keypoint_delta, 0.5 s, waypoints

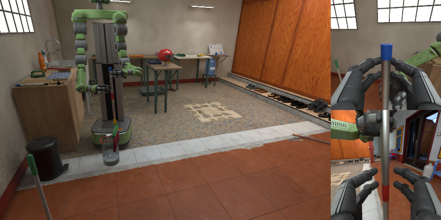R -508 493 1628, 100 1 -3, -3 -2 -100, 35, tips 19 -25 146, 18 25 147, -18 25 146, -18 -25 146. L -472 352 1631, -89 0 -46, -46 0 89, 14, tips 18 15 146, 18 -15 146, -18 -15 146, -18 15 146. Base. Camera 1347, 1 39 92, 100 -2 0

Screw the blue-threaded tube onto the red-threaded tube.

R341435480487560523496562514t500500500i500500500m500500500r500499500 L497538503511500479500500504t500474486i500538478m500535480r500465480 B500500500
